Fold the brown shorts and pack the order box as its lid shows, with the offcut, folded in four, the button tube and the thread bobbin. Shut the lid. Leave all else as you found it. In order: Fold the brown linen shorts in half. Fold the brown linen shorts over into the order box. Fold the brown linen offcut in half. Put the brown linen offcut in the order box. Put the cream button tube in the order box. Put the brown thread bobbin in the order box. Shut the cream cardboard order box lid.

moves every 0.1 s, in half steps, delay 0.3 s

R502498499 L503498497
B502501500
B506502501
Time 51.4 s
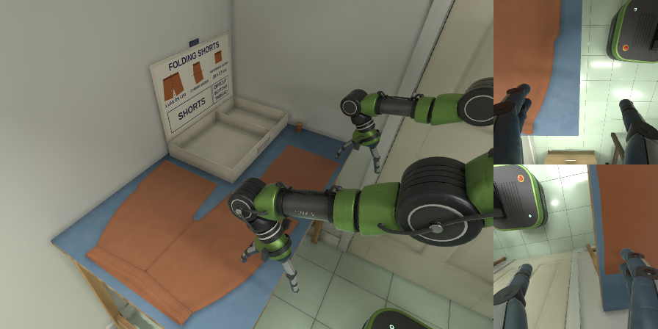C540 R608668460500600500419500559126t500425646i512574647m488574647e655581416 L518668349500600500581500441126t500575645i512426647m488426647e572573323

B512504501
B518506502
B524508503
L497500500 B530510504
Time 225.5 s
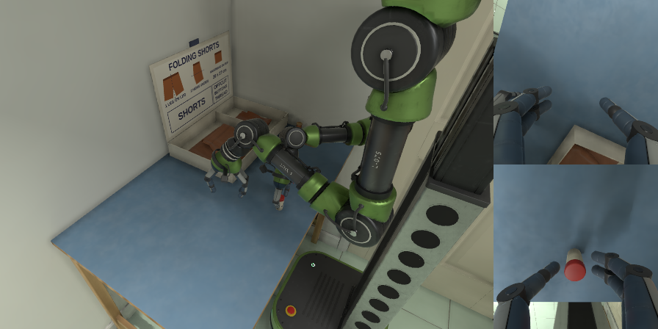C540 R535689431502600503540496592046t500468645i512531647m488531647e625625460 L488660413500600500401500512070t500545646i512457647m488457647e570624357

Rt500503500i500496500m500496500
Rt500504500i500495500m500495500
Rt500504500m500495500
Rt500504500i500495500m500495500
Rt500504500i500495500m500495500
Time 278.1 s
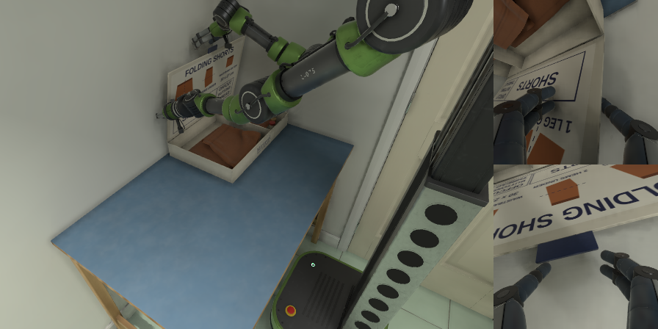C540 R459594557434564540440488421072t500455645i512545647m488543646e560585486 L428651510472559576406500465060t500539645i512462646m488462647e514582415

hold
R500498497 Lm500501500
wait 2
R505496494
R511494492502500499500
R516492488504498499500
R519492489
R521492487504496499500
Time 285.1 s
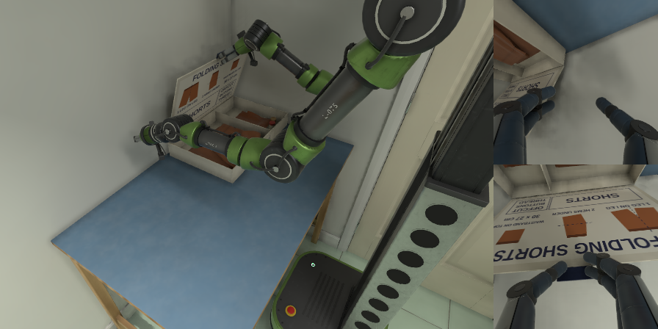C540 R484604541431558543447500415024t500479645i512519647m488520646e587605472 L422646463472559576406500465060t500539645i512462646m488462647e529604383

R556532469 L531492457
R558538467 L532492462
R558542465m500499500 L533494463
R558548465 L534494465
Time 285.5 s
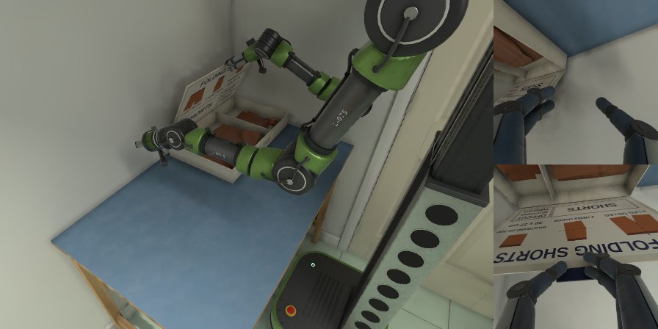C540 R493609536431558543447500415024t500479645i512519647m488520646e597608467 L426645455472559576406500465060t500539645i512462646m488462647e535607378

R558552465m500499501 L534494465
R558556467 L535494467
R558558467501500502500m500500501 L536492468
R553560468 L536492471
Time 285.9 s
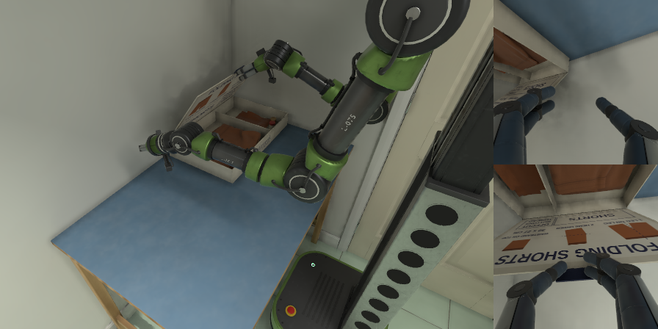C540 R502617530431558543447500415024t500479645i512519647m488520646e609611462 L431644449472559576406500465060t500539645i512462646m488462647e541609374

R552564469 L536494471
R549564472 L537494473
R547568473 L535496474
R544570472m500501499 L527496483
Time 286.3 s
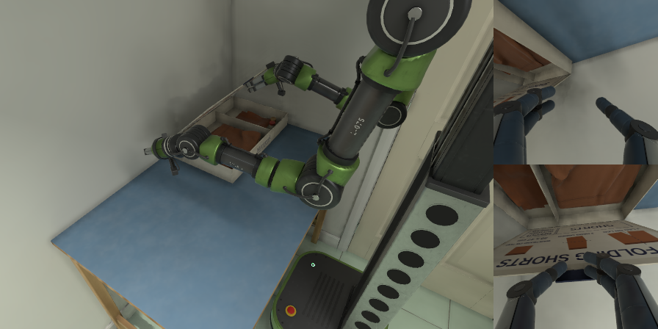C540 R511627524430557543447500415024t500479645i512519647m488519647e621611458 L437643443472559576406500465060t500539645i512462646m488462647e548610371

R543572474
R539574476501500502500
R536576478
R533576481
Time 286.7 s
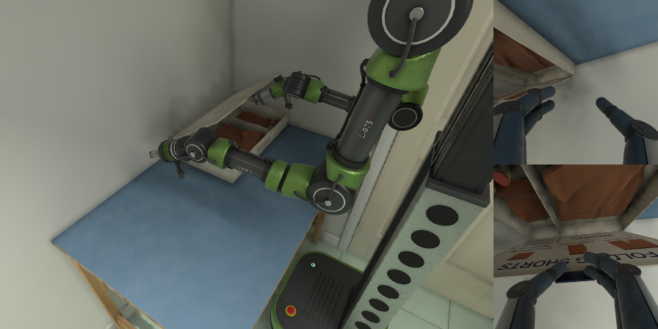C540 R518638520430557543447500415024t500479645i512519647m488519646e630610455 L442643440472559576406500465060t500539645i512462646m488462647e553611368

R530574483
R528572484
R524570485m500501501
R519566489
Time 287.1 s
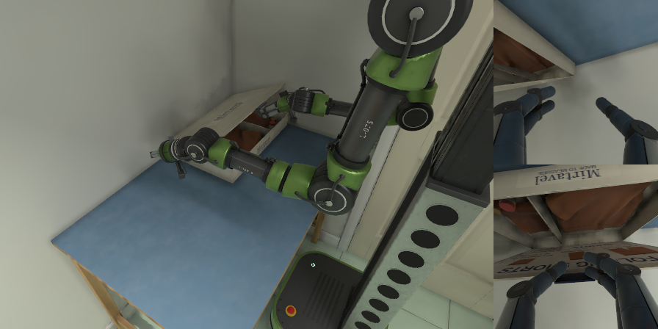C540 R524651517430556544447500415024t500479645i512519647m488520646e636609454 L442643440472559576406500465060t500539645i512462646m488462647e553611368

R517564490
R514562492 L502500499
R512560493501500502500m500499500
R511558494
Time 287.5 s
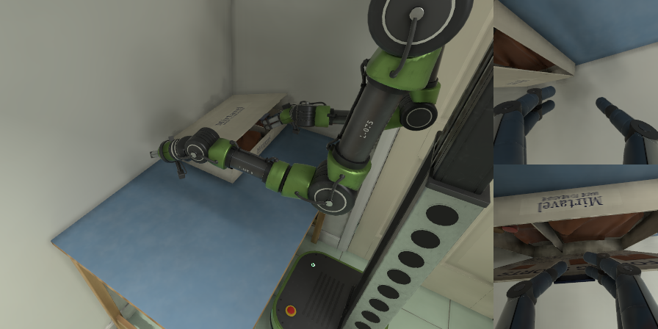C540 R527663514430556544447500415025t500479645i512519647m488521647e638609453 L442643440472559576406500465060t500539645i512462646m488462647e553611368

R509554496m500498500
R506550495 L502498499
R505546496m500498499
R505540496m500498499
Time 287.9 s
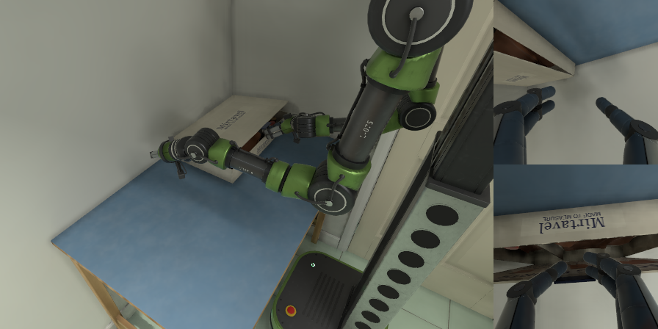C540 R529673514429556544447500415025t500479645i512519647m488521647e636609454 L442643440472559576406500465060t500539645i512462646m488462647e553611368

R503536498
R502532499
R502528499
R503526500500500503500
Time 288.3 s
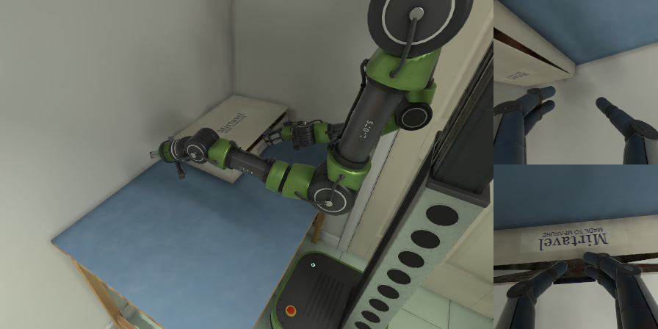C540 R529680513429556544447500415024t500479645i512519647m488520647e634610455 L442643440472559576406500465060t500539645i512462646m488462647e553611368

R503524500
R503520500
R502518499
R502516499
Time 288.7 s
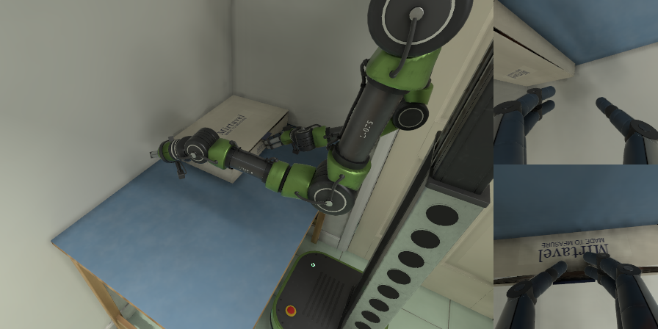C540 R529685513429555544447500415024t500479645i512519647m488520646e632610455 L442643440472559576406500465060t500539645i512462646m488462647e553611368

R500514500
hold
Rm500501500
hold
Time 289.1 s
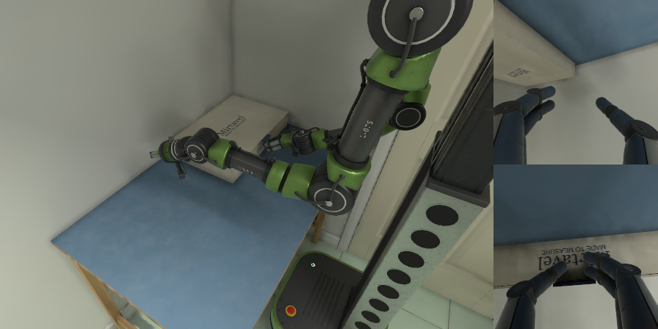C540 R529688513429555544447500415024t500479645i512519647m488519646e630611456 L442643440472559576406500465060t500539645i512462646m488462647e553611368

hold
R512500493t500492500i500509500m500509500
R522498489t500483500i500518500m500517500
R530498483t500476500i500525500m500524500
R531496482t500479500i500522500m500521500
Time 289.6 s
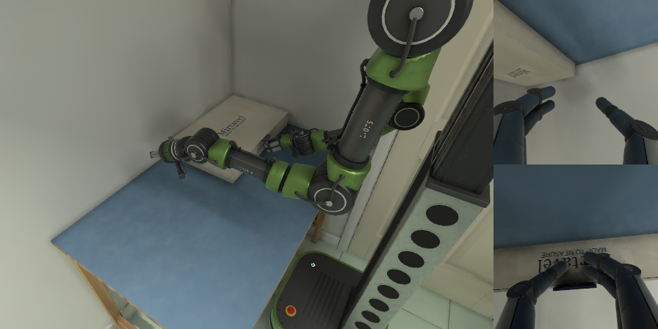C540 R529689513429555544447500415027t500477645i512521647m488521646e630611456 L442643440472559576406500465060t500539645i512462646m488462647e553611368

R531496482500500497500m500514500
R531494482
R530488480498500497500
R531482477498500497500
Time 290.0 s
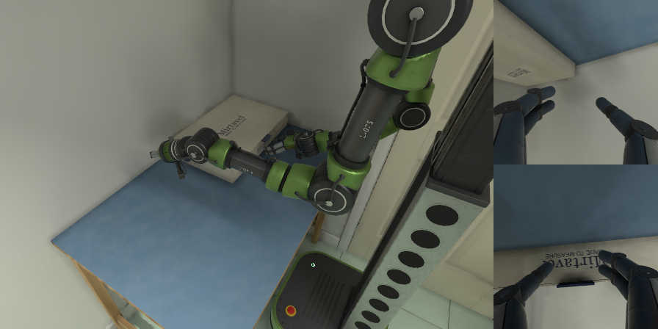C540 R534688510429555544447500415075t500453646i512546647m488545647e635610455 L442643440472559576406500465060t500539645i512462646m488462647e553611368

R529472476498500497500
R531464475498500497500
R528454474498500497500
R527450475496500495500
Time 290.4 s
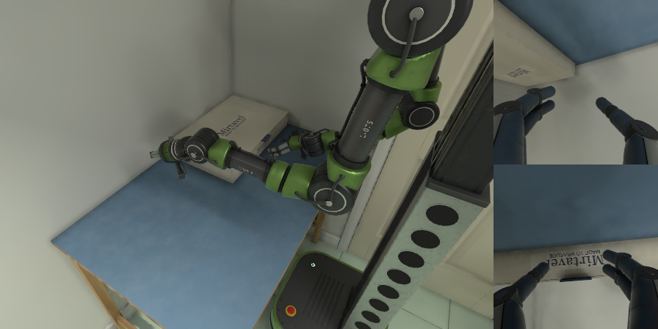C540 R539686507430557543447500415079t500451645i512548647m488547647e641609455 L442643440472559576406500465060t500539645i512462646m488462647e553611368

R524446475496500495500
R519446476495500494500
R516448478497500492500
R516448481497500492500
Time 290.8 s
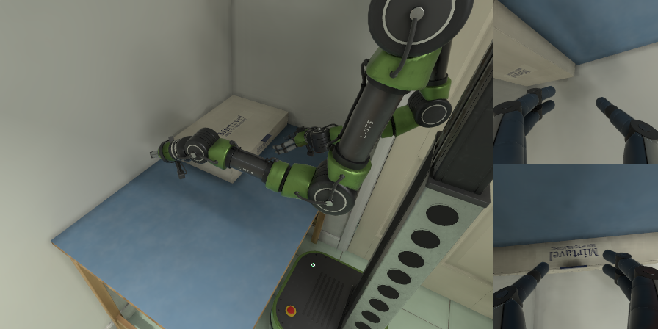C540 R543678503432560542447500415079t500451645i512548647m488547647e649606455 L442643440472559576406500465060t500539645i512462646m488462647e553611368

R514448482495498494500
R514448485495500494500
R511446484494500492500
R509446486496500491500
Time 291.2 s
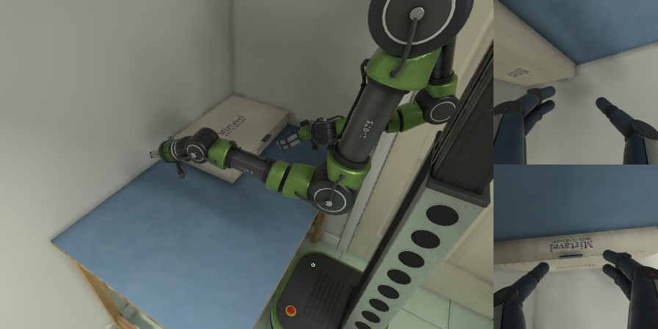C540 R546670499435564541447500415079t500451645i512548647m488547647e654604456 L442643440472559576406500465060t500539645i512462646m488462647e552611368

R508444487494500489500
R506446488494500489500
R503460490
hold
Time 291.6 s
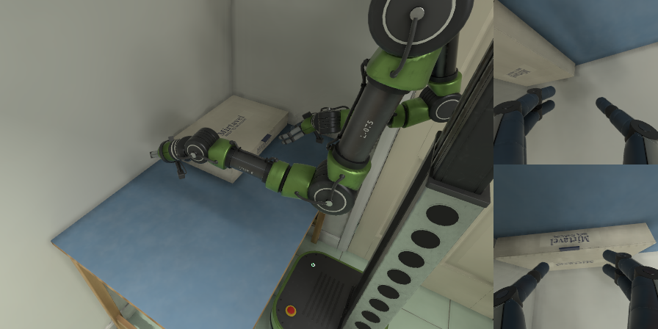C540 R547661497438568539447500415079t500451645i512548647m488547647e657603457 L442643440472559576406500465060t500539645i512462646m488462647e552611368

hold
hold
hold
hold
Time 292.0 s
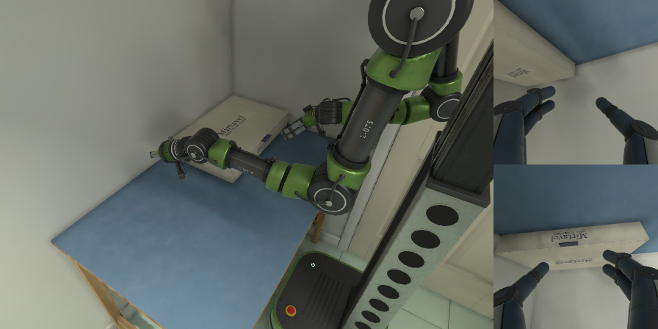C540 R548656496440571537447500415079t500451645i512548647m488547647e657603457 L442643440472559576406500465060t500539645i512462646m488462647e552611368

hold
hold
hold
hold
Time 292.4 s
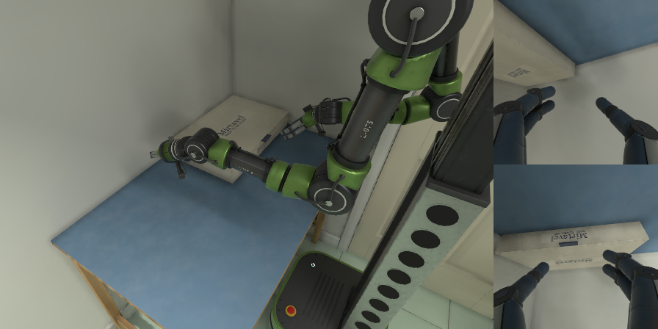C540 R548656496440571537447500415079t500451645i512548647m488547647e657603457 L442643440472559576406500465060t500539645i512462646m488462647e552611368

hold
hold
hold
hold
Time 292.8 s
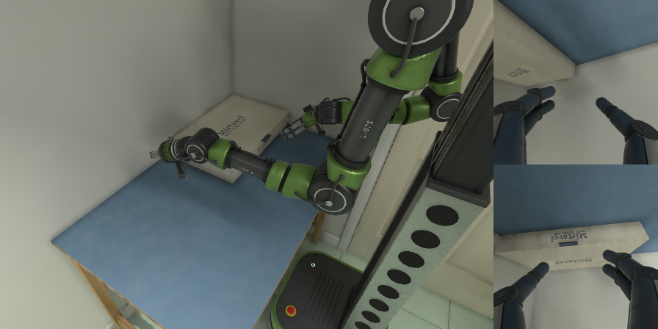C540 R548656496440571537447500415079t500451645i512548647m488547647e657603457 L442643440472559576406500465060t500539645i512462646m488462647e552611368

done
